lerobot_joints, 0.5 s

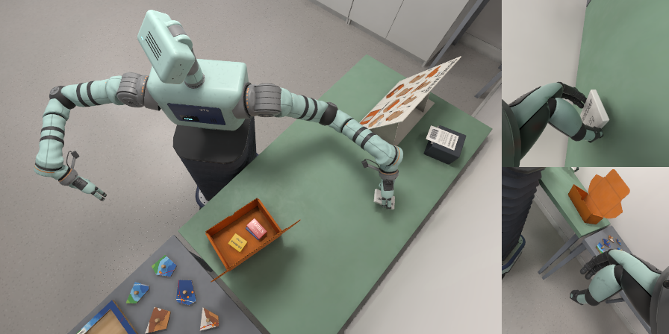R joints 3 81 4 111 130 -79 -27, 390 -369 126, 0 0 -100, 42 91 0, 33, tips 12 17 104, 18 62 105, 3 62 105. L joints -19 48 54 85 87 -79 -20, 238 729 56, -3 24 -97, -99 -12 0, 50, tips 12 -9 104, 18 -72 105, 3 -73 105. Torso joints 231. Base. Camera 657 312 1143, -40 -10 -91, -15 99 -4
{"right_j1.pos": 3.2, "right_j2.pos": 80.7, "right_j3.pos": 4.1, "right_j4.pos": 110.9, "right_j5.pos": 130.3, "right_j6.pos": -78.9, "right_j7.pos": -26.8, "right_grip.pos": 41, "right_thumb_x.pos": 12.2, "right_thumb_y.pos": 16.5, "right_thumb_z.pos": 104.4, "right_index_x.pos": 17.5, "right_index_y.pos": 62.2, "right_index_z.pos": 105.4, "right_middle_x.pos": 3.2, "right_middle_y.pos": 61.9, "right_middle_z.pos": 104.9, "left_j1.pos": -19.3, "left_j2.pos": 47.6, "left_j3.pos": 54.0, "left_j4.pos": 85.1, "left_j5.pos": 86.6, "left_j6.pos": -78.5, "left_j7.pos": -20.3, "left_grip.pos": 63, "left_thumb_x.pos": 12.2, "left_thumb_y.pos": -9.2, "left_thumb_z.pos": 104.4, "left_index_x.pos": 17.7, "left_index_y.pos": -71.7, "left_index_z.pos": 105.2, "left_middle_x.pos": 3.2, "left_middle_y.pos": -72.7, "left_middle_z.pos": 105.3, "t1.pos": 231.2, "forward.pos": 0.0, "left.pos": 0.0, "turn_left.pos": 0.0}

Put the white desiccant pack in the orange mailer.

{"right_j1.pos": 3.2, "right_j2.pos": 80.7, "right_j3.pos": 4.2, "right_j4.pos": 110.9, "right_j5.pos": 130.3, "right_j6.pos": -78.9, "right_j7.pos": -26.8, "right_grip.pos": 41, "right_thumb_x.pos": 11.7, "right_thumb_y.pos": 16.9, "right_thumb_z.pos": 103.7, "right_index_x.pos": 17.6, "right_index_y.pos": 62.9, "right_index_z.pos": 105.6, "right_middle_x.pos": 3.2, "right_middle_y.pos": 61.9, "right_middle_z.pos": 104.8, "left_j1.pos": -23.0, "left_j2.pos": 49.1, "left_j3.pos": 49.6, "left_j4.pos": 99.4, "left_j5.pos": 104.7, "left_j6.pos": -88.8, "left_j7.pos": -19.2, "left_grip.pos": 45, "left_thumb_x.pos": 13.6, "left_thumb_y.pos": -28.8, "left_thumb_z.pos": 101.4, "left_index_x.pos": 16.8, "left_index_y.pos": -55.7, "left_index_z.pos": 103.1, "left_middle_x.pos": 3.6, "left_middle_y.pos": -68.5, "left_middle_z.pos": 105.0, "t1.pos": 230.8, "forward.pos": -0.1, "left.pos": 0.0, "turn_left.pos": 0.0}
